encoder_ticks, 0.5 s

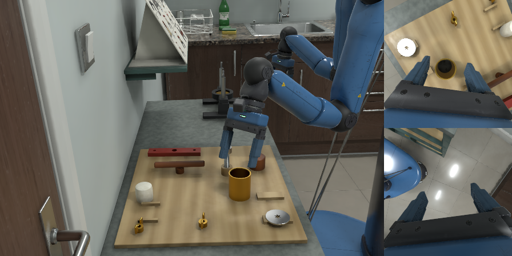R joints 46 -10 126 7 -111 90, 307 -412 851, 15 1 -99, 72 -69 10, 94. L joints 32 5 123 -13 -106 -155, 415 479 930, 19 37 -91, 89 -46 0, 75. Torso joints 661. Base. Camera 340 1360 1408, 19 -89 -40, -98 -19 -4
2571,1940,3486,2132,784,3077,94,2410,2108,3443,1903,840,287,75,661,0,0,2048

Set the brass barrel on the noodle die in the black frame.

2571,1940,3486,2132,784,3077,94,2409,2093,3431,1904,865,292,75,661,0,0,2048
